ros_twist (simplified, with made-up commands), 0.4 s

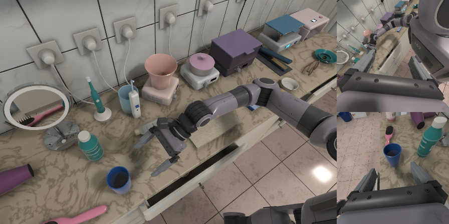R 548 -291 122, 70 43 -58, 55 -83 5, 94. L 295 58 446, -15 -84 -52, -80 41 -43, 94. Camera 507 -63 701, -3 -57 -82, -100 0 4

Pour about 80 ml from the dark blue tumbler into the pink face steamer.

right_twist: {linear: {x: 0.042, y: 0.023, z: -0.007}, angular: {x: 0.08, y: 0.05, z: -0.05}}
right_gripper: {position: 0.094}
left_twist: {linear: {x: 0.000, y: 0.000, z: 0.000}, angular: {x: 0.00, y: 0.00, z: 0.00}}
left_gripper: {position: 0.094}
